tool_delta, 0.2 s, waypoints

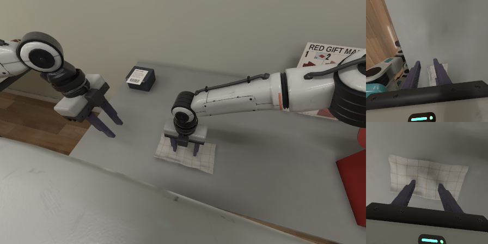R 9 538 241, 0 100 0, 97 0 -24, 69. L -228 412 264, 17 98 -4, 25 0 97, 40. Base. Head 18 55. Camera 575, 0 82 57, 100 0 0

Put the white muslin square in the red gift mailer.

R500500514500501500500 L500500500 B500500500 E498500
